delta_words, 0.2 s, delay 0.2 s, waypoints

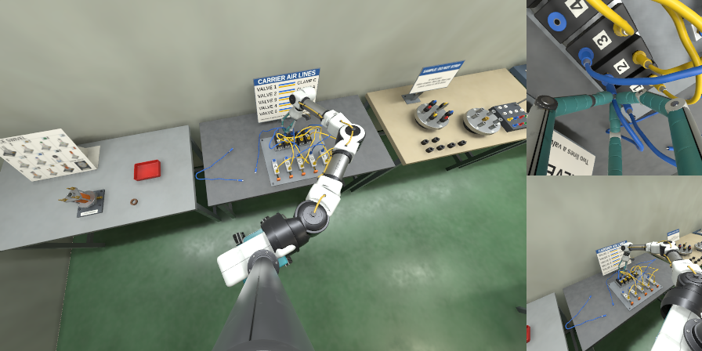R 146 1014 714, -27 96 -8, -77 -27 -58, 3, tips 0 -9 199, 6 5 200, -5 4 200. Base. Head -28 69. Camera 1136, 0 93 36, 100 0 0

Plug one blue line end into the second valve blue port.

R down 10 tipright 1 open 4t500515494i482489491m516490493 B499500500 E501500
